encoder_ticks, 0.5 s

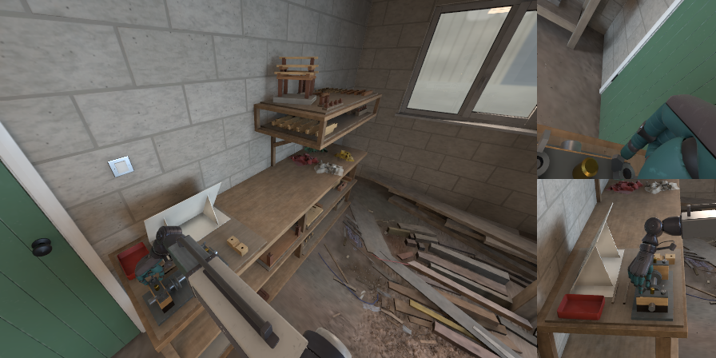R joints -9 85 126 36 -71 -73, 662 206 926, 0 0 -100, 28 96 0, 18, tips 15 21 122, 15 72 123, 6 36 86, -9 31 78, -18 32 70. Torso joints 683. Base. Camera 24 116 1684, 66 -53 -53, -62 -78 0
1947,3011,126,2453,1242,1217,18,15,21,122,15,72,123,6,36,86,-9,31,78,-18,32,70,683,0,0,2048

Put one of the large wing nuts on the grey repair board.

1945,3010,135,2450,1246,1217,1,15,35,121,16,61,122,6,36,86,-9,31,78,-18,32,71,683,0,0,2048
